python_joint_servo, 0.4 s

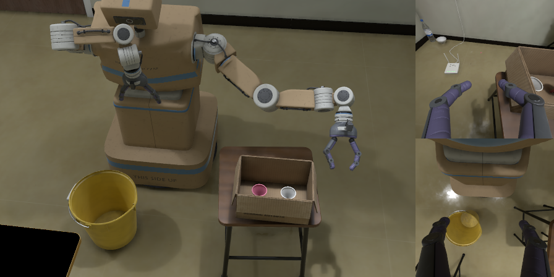R joints 151 -10 -84 97 -80 44 113, 295 15 630, -13 0 -99, 0 100 0, 126, tips 0 -74 146, 0 74 147. L joints 90 43 71 53 -2 -96 24, 513 768 599, 81 3 -58, 11 -99 10, 50, tips 0 34 146, 0 -33 146. Torso joints 39. Camera 1588 499 1872, -67 -12 -74, -14 99 -3
right.servo_j([2.633, -0.169, -1.463, 1.693, -1.391, 0.762, 1.980])
right.gripper.move(0.126)
right.move_thumb(0.000, -0.074, 0.146)
right.move_index(0.000, 0.074, 0.147)
left.servo_j([1.578, 0.742, 1.231, 0.931, -0.026, -1.669, 0.417])
left.gripper.move(0.050)
left.move_thumb(0.000, 0.034, 0.146)
left.move_index(0.000, -0.033, 0.146)
torso.move(0.039)

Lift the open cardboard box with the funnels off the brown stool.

right.servo_j([2.632, -0.166, -1.462, 1.697, -1.391, 0.761, 1.981])
left.servo_j([1.581, 0.719, 1.163, 0.968, -0.011, -1.714, 0.455])
left.move_index(0.000, -0.033, 0.147)
